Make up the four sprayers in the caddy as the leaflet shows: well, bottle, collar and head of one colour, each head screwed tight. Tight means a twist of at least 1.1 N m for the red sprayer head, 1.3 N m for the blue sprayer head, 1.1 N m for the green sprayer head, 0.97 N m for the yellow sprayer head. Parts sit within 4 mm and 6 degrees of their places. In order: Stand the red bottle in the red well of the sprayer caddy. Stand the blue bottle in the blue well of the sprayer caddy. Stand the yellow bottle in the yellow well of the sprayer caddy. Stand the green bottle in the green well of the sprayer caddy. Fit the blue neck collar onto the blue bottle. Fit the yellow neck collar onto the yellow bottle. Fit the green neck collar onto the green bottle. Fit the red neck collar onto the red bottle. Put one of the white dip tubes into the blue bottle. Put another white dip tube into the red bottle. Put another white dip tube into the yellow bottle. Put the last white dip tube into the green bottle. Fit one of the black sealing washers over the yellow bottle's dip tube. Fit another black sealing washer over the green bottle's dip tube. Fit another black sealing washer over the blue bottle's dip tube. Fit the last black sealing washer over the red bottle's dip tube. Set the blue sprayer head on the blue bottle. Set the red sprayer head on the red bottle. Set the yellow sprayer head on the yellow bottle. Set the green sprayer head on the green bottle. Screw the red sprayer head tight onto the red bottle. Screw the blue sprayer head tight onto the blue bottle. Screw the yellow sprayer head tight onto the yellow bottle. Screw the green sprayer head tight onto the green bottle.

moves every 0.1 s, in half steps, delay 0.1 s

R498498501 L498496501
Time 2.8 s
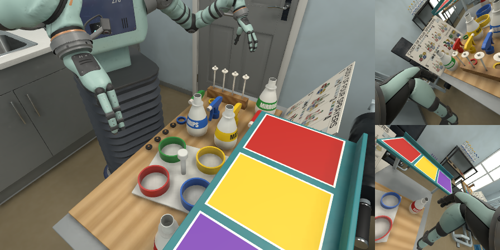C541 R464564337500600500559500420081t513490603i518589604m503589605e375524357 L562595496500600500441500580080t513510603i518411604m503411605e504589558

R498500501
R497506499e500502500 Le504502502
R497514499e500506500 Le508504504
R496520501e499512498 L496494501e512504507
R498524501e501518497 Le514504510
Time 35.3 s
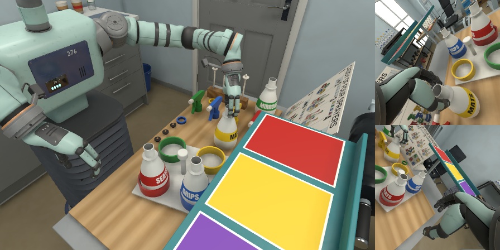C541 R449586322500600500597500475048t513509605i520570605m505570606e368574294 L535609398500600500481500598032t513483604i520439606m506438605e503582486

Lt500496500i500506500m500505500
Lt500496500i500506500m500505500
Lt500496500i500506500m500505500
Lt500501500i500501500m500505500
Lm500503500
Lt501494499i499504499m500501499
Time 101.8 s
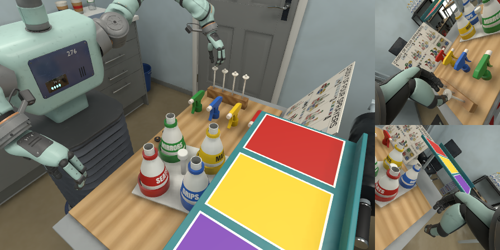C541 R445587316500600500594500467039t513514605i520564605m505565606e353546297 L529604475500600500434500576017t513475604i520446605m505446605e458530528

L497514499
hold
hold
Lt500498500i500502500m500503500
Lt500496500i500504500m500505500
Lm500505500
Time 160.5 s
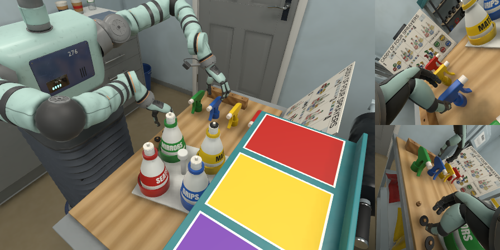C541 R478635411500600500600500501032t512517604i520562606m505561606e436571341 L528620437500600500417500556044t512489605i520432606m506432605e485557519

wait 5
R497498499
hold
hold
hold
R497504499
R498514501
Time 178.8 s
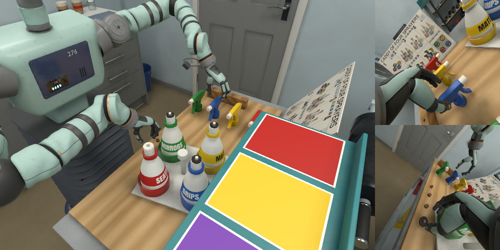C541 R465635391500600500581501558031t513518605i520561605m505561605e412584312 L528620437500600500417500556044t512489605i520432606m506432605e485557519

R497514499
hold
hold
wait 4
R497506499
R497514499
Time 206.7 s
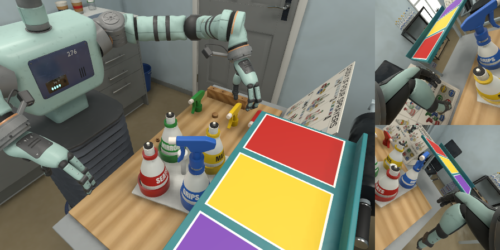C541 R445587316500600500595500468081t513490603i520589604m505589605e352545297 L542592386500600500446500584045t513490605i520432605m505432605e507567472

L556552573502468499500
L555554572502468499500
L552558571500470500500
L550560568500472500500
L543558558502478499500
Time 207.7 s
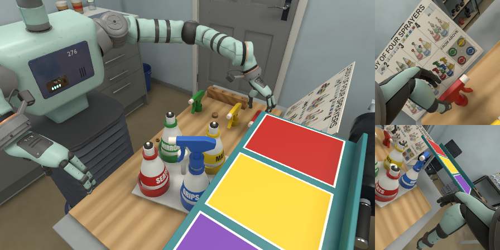C541 R445587316500600500595500467081t513490603i520589604m505589605e352545297 L564620414500600500417500556045t513490605i520432605m505432605e503577489

hold
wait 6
L497496499
L496496498
hold
hold
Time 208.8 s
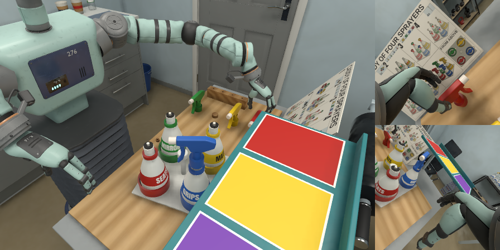C541 R445587316500600500595500467081t513490603i520589604m505589605e352545297 L564620414500600500417500556045t513490605i520432605m505432605e503577489

hold
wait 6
L499506503
L499518503
L498538501
L498554501
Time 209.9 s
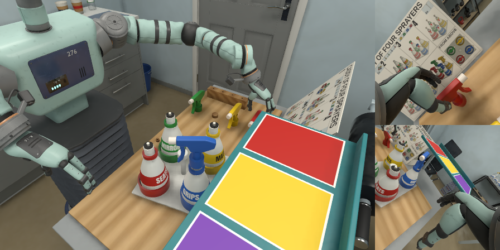C541 R445587316500600500595500467081t513490603i520589604m505589605e352545297 L564623414500600500417500556045t513490605i520432605m505432605e503578489

L498560501
L498560501
L498550501
L497536502
L496518501
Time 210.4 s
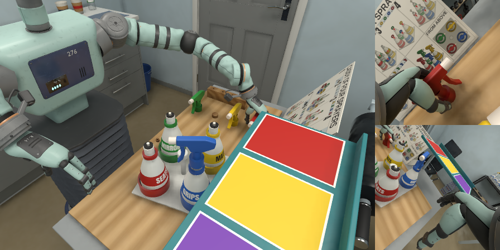C541 R445587316500600500595500467081t513490603i520589604m505589605e352545297 L564639414500600500417500556045t513490605i520432605m505432605e502586487

L498504501
hold
Lt500497500i500503500m500502500
Lt500495500i500505500m500505500
Lt500495500
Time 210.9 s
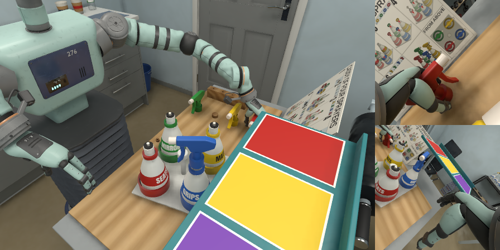C541 R445587316500600500595500467081t513490603i520589604m505589605e352545297 L564641414500600500417500556043t513489605i520433605m505433605e501588487

Lt500495500i500505500m500505500
Lt500495500i500505500m500505500
Li500505500
Lt500500499i500503500m500505500
Lt500497500m500501500
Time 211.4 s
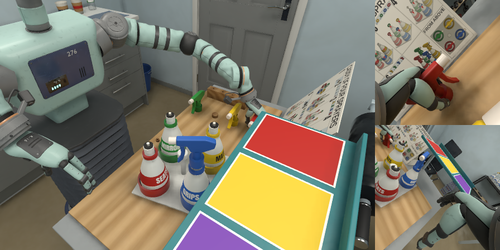C541 R445587316500600500595500467081t513490603i520589604m505589605e352545297 L564641414500600500417500556031t513484605i520439606m505440605e501588487

Lt501491498i500503499m500502499
Lt501485497i499506498m500504498
Lt501485496m500505498
Lt501486497i499508498m500506498
hold
hold
Li499508499
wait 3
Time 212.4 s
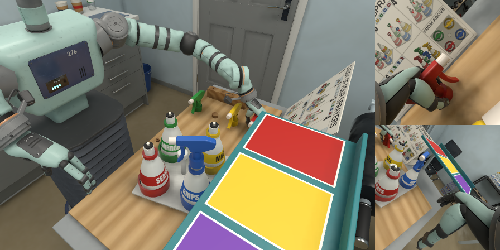C541 R445587316500600500595500467081t513490603i520589604m505589605e352545297 L564641414500600500417500556029t513482604i520440605m505441605e501588487

hold
L498494501
L498488501
L497476502
L496452501
L493430497
L484414491500502500500
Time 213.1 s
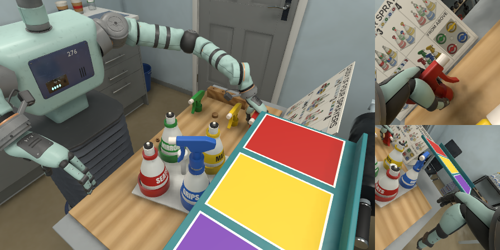C541 R445587316500600500595500467081t513490603i520589604m505589605e352545297 L564636414500600500417500556029t513482604i520440605m505441605e502585488

L471408481500504500500
L457410471500512500500
L445416464500522500500
L438426457501526502500
L430436453499530503500
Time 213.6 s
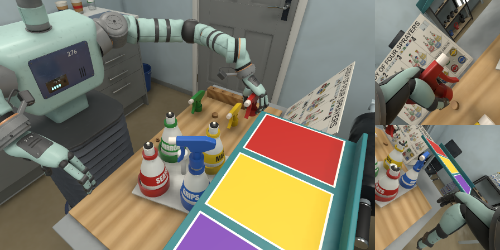C541 R445587316500600500595500467081t513490603i520589604m505589605e352545297 L555613408501600500423501564029t513482604i520440605m505441605e503575489

L426442450498532501500
L425446449500532500500
L421452447501534502500
L417456444499534503500
L417460444498534501500
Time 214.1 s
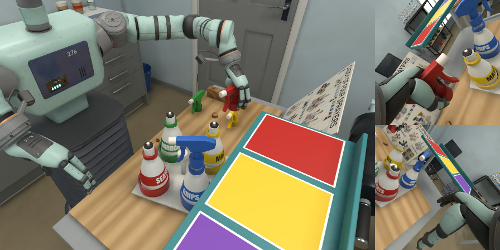C541 R445587316500600500595500467081t513490603i520589604m505589605e353545297 L535598394501600500445500583029t513482604i520440605m505441605e505569484

L417464444500536500500
L417470444501536502500
L416472443499536503500
L416474443498536501500
L415478444498536501500
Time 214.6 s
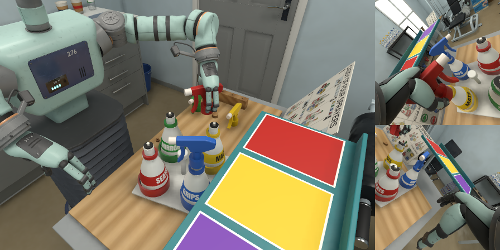C541 R445587316500600500595500467081t513490603i520589604m505589605e353545297 L513589378500600500475500597029t513482604i520440605m505441605e507567471

L415482444500536500500
L415486444500536500500
L415492444498536501500
L417500444498534501500
L427512452498528501500
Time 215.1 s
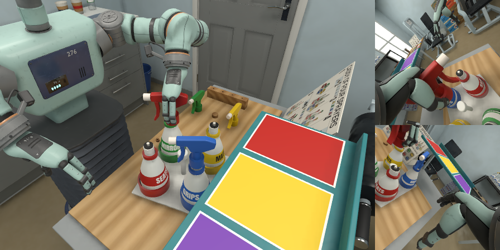C541 R445587315500600500595500467081t513490603i520589604m505589605e353545297 L489585361501600500510500600029t513482604i520440605m505441605e506566452

L441520462498520501500
L462524479
L484524494500502500500
L496514501
hold
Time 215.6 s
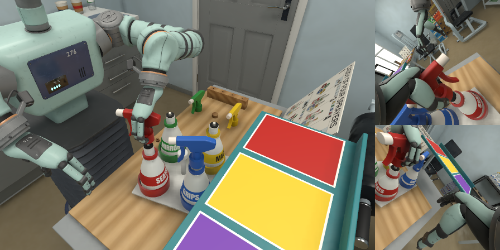C541 R445587315500600500595500467081t513490603i520589604m505589605e352545297 L476591352500600501525499597029t513482604i520440605m505441605e503570441

hold
hold
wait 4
L499498506
L500498507
hold
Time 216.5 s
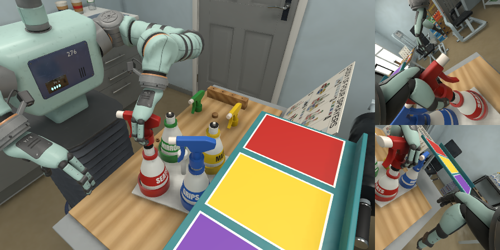C541 R445587315500600500595500467081t513490603i520589604m505589605e352545297 L476592352500600500525500597029t513482604i520440605m505441605e503570441

hold
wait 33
L498502501
L500508500
L501512502
L499512503
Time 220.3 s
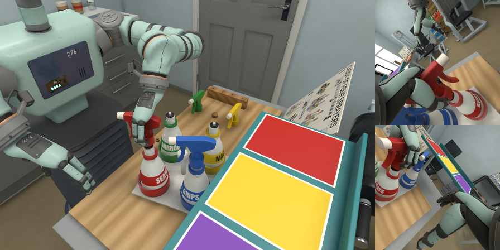C541 R445587315500600500595500467081t513490603i520589604m505589605e352545297 L476593352500600500525500597029t513482604i520440605m505441605e503571441

L498506504
L498500504
hold
hold
Li499509498m500505499
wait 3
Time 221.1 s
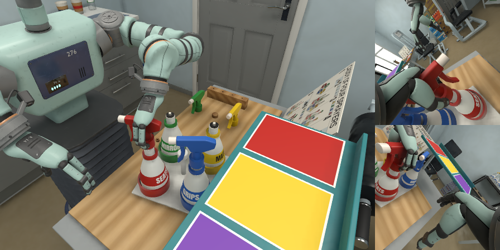C541 R445587315500600500595500467081t513490603i520589604m505589605e352545297 L476596352500600500525500597029t513482604i520440605m505441605e503573441

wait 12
L499500503
L499502503
L499504503
L499506503
L499508503
L498508504
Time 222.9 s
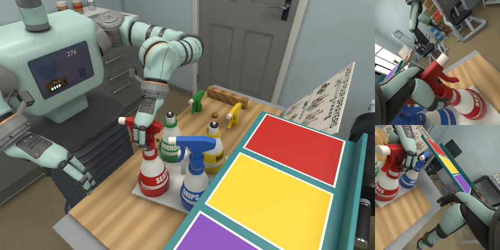C541 R445587315500600500595500467081t513490603i520589604m505589605e352545297 L476597352500600500525500597029t513482604i520440605m505441605e503574441

L498508504
L499508503
L499506503
L499502503
L499502503
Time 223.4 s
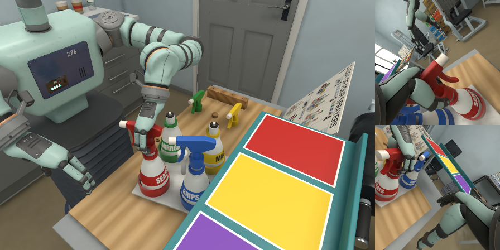C541 R445587315500600500595500467081t513490603i520589604m505589605e352545297 L476600352500600500525500597029t513482604i520440605m505441605e503576442

hold
hold
hold
hold
hold
hold
hold
hold
hold
hold
hold
hold
Lt502487498i498509498
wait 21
L499498503
hold
L499498503
hold
hold
hold
hold
hold
Lt500490498i499506499m500503499
Lt500497500i500502500m500501500
Lt500501500i500499500m500499500
Lt500501500i500499500m500499500
Lt500502500i500498500m500498500
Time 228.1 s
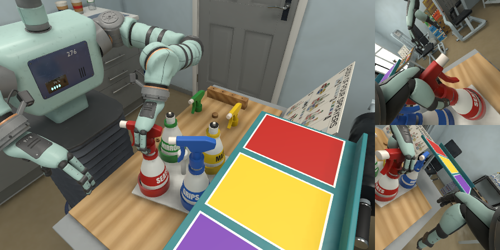C541 R445587315500600500595500467081t513490603i520589604m505589605e352545297 L476600352500600500525500597032t513484605i520439606m505440605e503575442

Lt500502500i500497500m500497500
Lt500506500i500494500m500493500
Li500494500m500493500
Lt500504500
Lt500501500
L499492503
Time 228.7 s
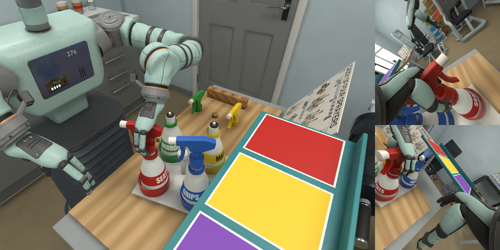C541 R445587315500600500595500467081t513490603i520589604m505589605e352545297 L476600352500600500525500597045t513490605i520432606m505432605e503575442

L499474503
L499450503
L498422504
L503404508500498500500
L520410527500492500500
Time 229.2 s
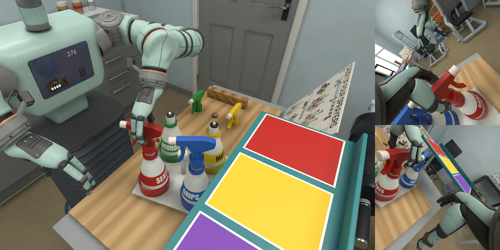C541 R445587315500600500595500467081t513490603i520589604m505589605e352545297 L476587352500600500525500597045t513490605i520432606m505432605e503568441

L542430549500484500500
L559462567498474501500
L570492576498466501500
L571512578500462500500
L568522577502462499500
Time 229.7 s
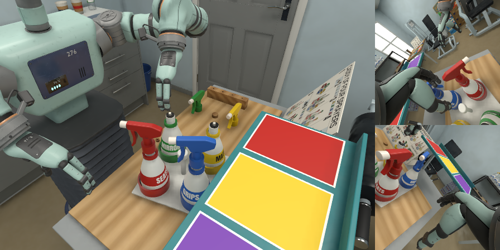C541 R445587316500600500595500468081t513490603i520589604m505589605e352545297 L491576368500600499502501600045t513490605i520432606m505432605e507558456

L567528576503462501500e501514581
L568532573501464502500
L568534573500464500500
L566538574502464499500
L565540572502464499500
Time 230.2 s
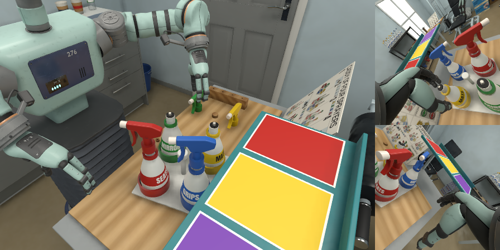C541 R445587315500600500595500468081t513490603i520589604m505589605e352545297 L510585388500600499467501594045t513490605i520432606m505432605e506561480

L564542571502464499500
L563544569502466499500
L561546567500466500500
L561550567500466500500
L560552568502466499500
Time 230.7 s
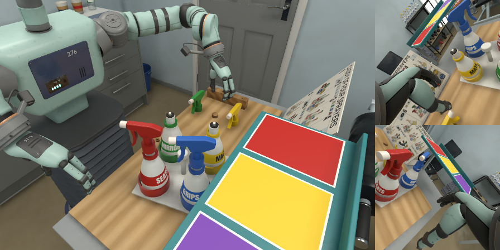C541 R445587316500600500595500468081t513490603i520589604m505589605e352545297 L528599407499600499437500578045t513490605i520432606m505432605e501563497

L558554565502466499500
L555554562502468499500
L547554553502476499500
L538550542499484498500
L522540526499492498500
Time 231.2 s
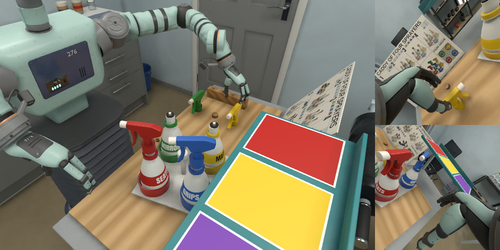C541 R445587316500600500595500468081t513490603i520589604m505589605e353545297 L543614423500600500418500558045t513490605i520432606m505432605e496566506

L508528512
L502514503
hold
hold
hold
hold
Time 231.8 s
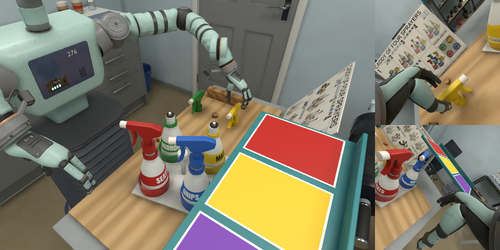C541 R445587316500600500595500467081t513490603i520589604m505589605e353545297 L546620426500600500417500556045t513490605i520432606m505432605e495568507

hold
hold
hold
hold
L496496501
L496496498
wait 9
L498506501
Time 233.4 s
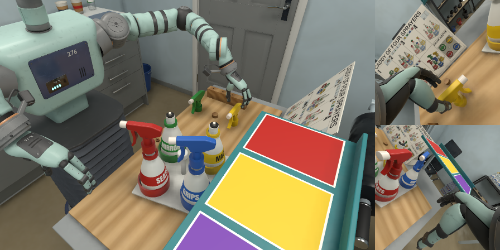C541 R445587316500600500595500467081t513490603i520589604m505589605e353545297 L546620426500600500417500556045t513490605i520432606m505432605e496568507

L501518502
L501536502
L498552501
L498560501
L498560501
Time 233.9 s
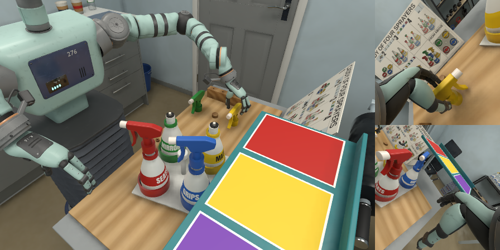C541 R445587316500600500595500467081t513490603i520589604m505589605e353545297 L546630426500600500417500556045t513490605i520432606m505432605e496573506

L498550501
L497536499
L497518499
L498504501
hold
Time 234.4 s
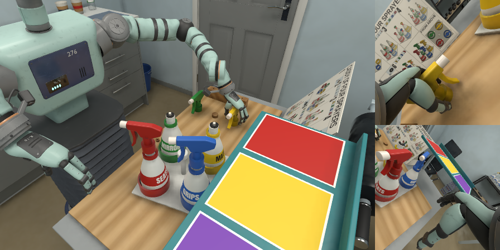C541 R445587316500600500595500467081t513490603i520589604m505589605e353545297 L546641425500600500417500556045t513490605i520432606m505432605e496580505

Lt500497500i500503500m500503500
Lt500495500i500505500m500505500
hold
Lt500495500i500506500m500505500
Lt500495500i500506500m500505500
Lt500495500i500506500m500505500
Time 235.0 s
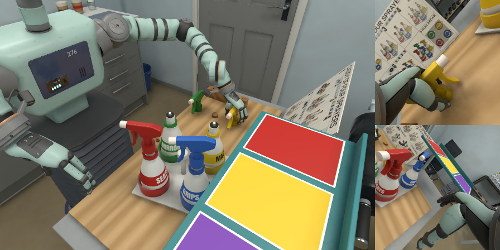C541 R445587316500600500595500467081t513490603i520589604m505589605e353545297 L546641426500600500417500556035t513485605i520437606m505437605e496580505

Lt500500499i500501499m500505500
Lt500497499i500502499m501500500
Lt501492498i500504499m500502499
Lt501487498i500507499m500503499
Lt501488498m500504499
